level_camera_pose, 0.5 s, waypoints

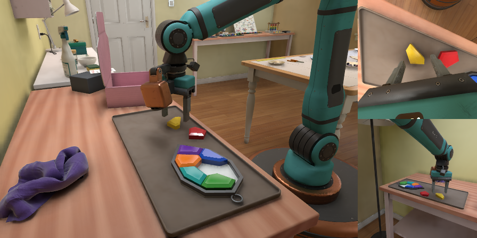R -15 283 675, 0 100 0, 85 0 -53, 66. Camera 326, -1 40 91, 100 1 0
R496571419500600500585500447066

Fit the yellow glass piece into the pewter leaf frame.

R496575419
